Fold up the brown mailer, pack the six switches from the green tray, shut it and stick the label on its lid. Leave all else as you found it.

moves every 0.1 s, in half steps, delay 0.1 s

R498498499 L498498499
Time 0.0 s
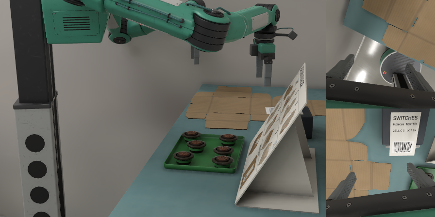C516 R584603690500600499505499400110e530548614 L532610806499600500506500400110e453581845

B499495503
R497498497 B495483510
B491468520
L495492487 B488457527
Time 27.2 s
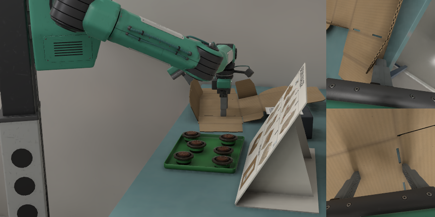C516 R556641730500600499484499401091e530575642 L532636790554580473416554492000e423559838

L538480430491506520500
L519488423497508526500
L496500426502510529500e562520480
L477510431504510530500
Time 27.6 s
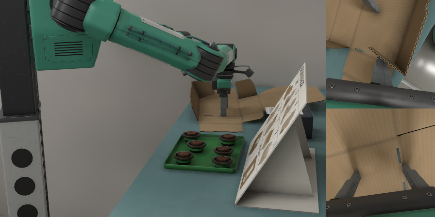C516 R556641730500600499484499401091e530575642 L541632775539586466408539493000e436567834

L462520446506510529500
L457526462507510525500
L473518480504506514500
L495504497501500503500
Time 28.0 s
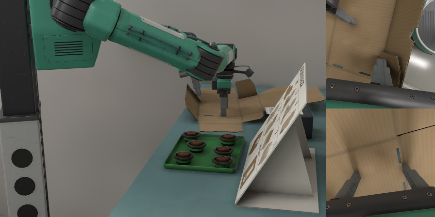C516 R556641730500600499484499401091e530575643 L534636766520592468402522501000e445570831

L523482520495494488500
L544464544492490474500
L544468569493490468500
L536478583495490472511
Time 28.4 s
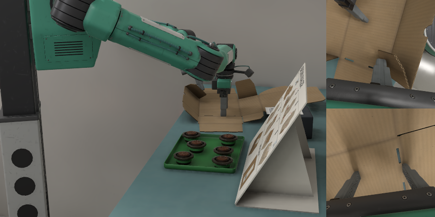C516 R556641730500600499484499401091e530575643 L538631771532588466406533496000e442568833

L536476569503494490500
L541470542513500510521
L543468513518506522500
L540468498518508529511
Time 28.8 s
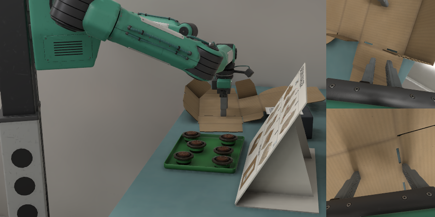C516 R556641730500600499484499401091e530575642 L546625784535589471407536496023e440564834

L536468493519508532500
L537468491519506532509
L540472491519506532500
L545476489519508532503
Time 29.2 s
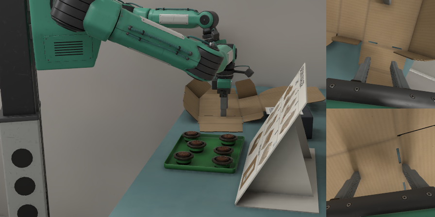C516 R556641730500600499484499401091e530575643 L554618783512598482401513504043e459564828

L552486486516506532500
L558494483515504534500
L567502481515502534500
L570508478514502531500
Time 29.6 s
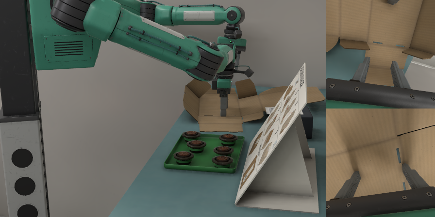C516 R556641730500600499484499401091e530575643 L566616780486599493401487509046e483561814

L563510479512502528500
L554508483509502524497
L546506485509502521500
L528506491
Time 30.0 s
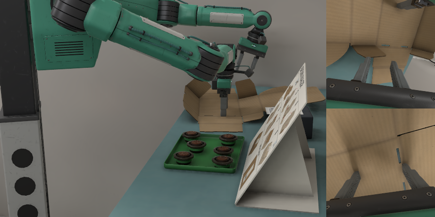C516 R556641730500600499484499401091e530575643 L578617776467595500406467508043e504557790

L510504499503500502500
hold
hold
hold
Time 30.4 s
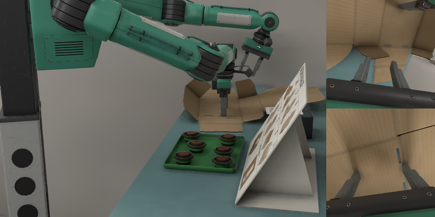C516 R556641730500600499484499401091e530575643 L581617775462593503408462508043e510554780

hold
hold
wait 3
L503504502
L505506503
